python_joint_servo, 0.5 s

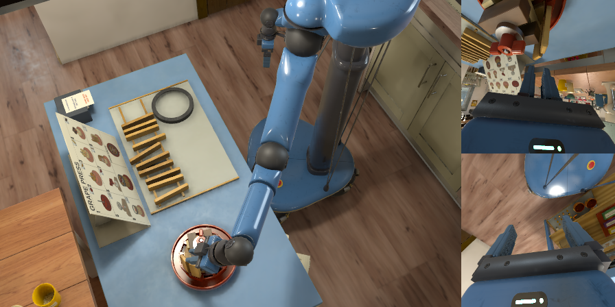R joints 0 -43 132 0 -89 0, 176 -215 789, 0 0 -100, 0 100 0, 94. L joints 76 49 54 41 -100 -81, 373 779 1002, 62 -15 -77, 23 97 0, 17. Torso joints 682. Base. Camera 207 1213 2355, 5 -51 -86, -100 -7 -2
right.servo_j([-0.006, -0.752, 2.303, 0.000, -1.551, 0.007])
right.gripper.move(0.094)
left.servo_j([1.318, 0.854, 0.951, 0.709, -1.737, -1.409])
left.gripper.move(0.017)
torso.move(0.682)
base.move(0.000, 0.000, 0.000)

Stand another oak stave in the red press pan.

right.servo_j([-0.006, -0.754, 2.304, 0.000, -1.550, 0.007])
left.servo_j([1.126, 0.611, 1.485, 0.692, -1.820, -1.213])
left.gripper.move(0.021)
